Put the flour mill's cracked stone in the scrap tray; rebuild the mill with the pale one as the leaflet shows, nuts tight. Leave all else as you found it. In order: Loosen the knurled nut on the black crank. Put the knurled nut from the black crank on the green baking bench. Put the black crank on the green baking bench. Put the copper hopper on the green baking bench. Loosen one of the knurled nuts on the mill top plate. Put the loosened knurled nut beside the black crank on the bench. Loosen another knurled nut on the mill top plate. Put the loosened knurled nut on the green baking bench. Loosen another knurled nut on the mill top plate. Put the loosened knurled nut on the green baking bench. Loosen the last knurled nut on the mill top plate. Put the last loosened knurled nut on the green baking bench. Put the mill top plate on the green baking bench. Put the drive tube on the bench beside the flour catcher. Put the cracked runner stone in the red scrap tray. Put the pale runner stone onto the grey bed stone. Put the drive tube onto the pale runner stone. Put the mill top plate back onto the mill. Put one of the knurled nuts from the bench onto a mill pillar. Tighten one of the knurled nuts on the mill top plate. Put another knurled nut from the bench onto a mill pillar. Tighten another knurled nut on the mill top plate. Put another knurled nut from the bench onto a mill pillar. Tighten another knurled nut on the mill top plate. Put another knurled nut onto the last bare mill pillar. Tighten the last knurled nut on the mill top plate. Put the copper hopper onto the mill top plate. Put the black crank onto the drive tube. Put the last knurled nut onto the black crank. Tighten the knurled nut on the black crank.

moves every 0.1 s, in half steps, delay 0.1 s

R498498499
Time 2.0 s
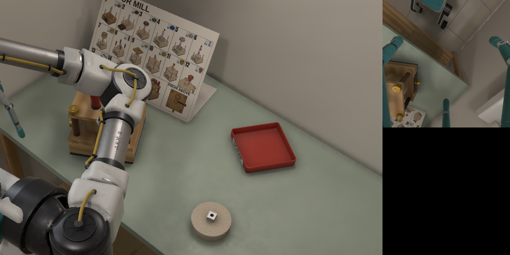C548 R395752477500600500413500550175t500404700i583548700m417548700e478718471

Rt500506500i495497500m505497500
R498496499500502500500t500512500i490494500m510494500e510484497
R498492499500506500500t500512500i490494500m510494500e511468496
R500486500500512500500t500511500i491495500m509495500e516462495
R501482498500516500500t500511500i490495500m510495500e516452492
R502478501500520500500t500511500i491495500m509495500e521440488
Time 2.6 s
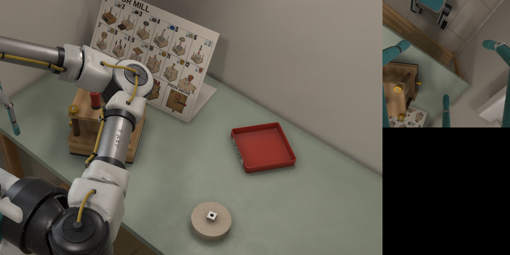C548 R395751477500600500415500553151t500419700i571541700m429541700e480714471

R503472502500524500500t500511500i491495500m509495500e522428484
R506470505500528500500t500511500i491494500m509494500e526422479
R511468508500534500500t500511500i491494500m509494500e525424476
R516466512500536500500t500511500i490494500m510494500
R522466514500540500500t500511500i490495500m510495500e528424469
